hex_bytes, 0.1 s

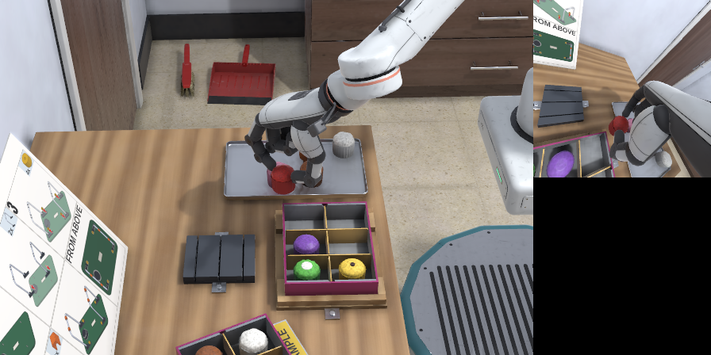R 10 953 1137, -5 100 -3, -79 -2 62, 20, tips 24 37 155, 24 94 157, 9 63 91, -14 60 82, -31 58 74. Camera 1051, -1 64 76, 100 2 0

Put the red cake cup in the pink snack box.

82F6AA7FD800800800F6A800800800800800800800800800800800800800800800
